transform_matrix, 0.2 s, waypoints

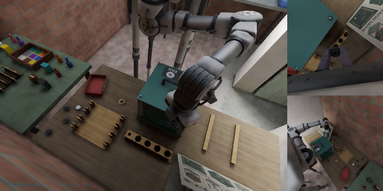R 608 261 275, 1 0 -100, 63 78 0, 27. Base. Camera 842 236 748, -50 -22 -84, -44 90 3
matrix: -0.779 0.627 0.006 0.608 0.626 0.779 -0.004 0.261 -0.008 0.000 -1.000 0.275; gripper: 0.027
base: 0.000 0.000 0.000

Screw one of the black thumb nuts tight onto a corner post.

matrix: -0.843 0.538 0.003 0.573 0.538 0.843 0.000 0.294 -0.003 0.002 -1.000 0.300; gripper: 0.017
